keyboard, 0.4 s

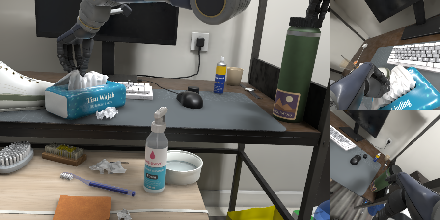R 358 -13 743, 0 100 0, -8 0 100, 96, tips 15 -12 123, 21 106 124, 4 106 125, -13 107 122, -28 104 102. L -224 174 872, 0 100 0, 79 0 -61, 0, tips 15 -38 125, 22 -50 126, 4 -48 126, -13 -47 122, -28 -49 110. Camera 1029, 2 30 95, 100 -7 0

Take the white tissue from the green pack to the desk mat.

L> r39
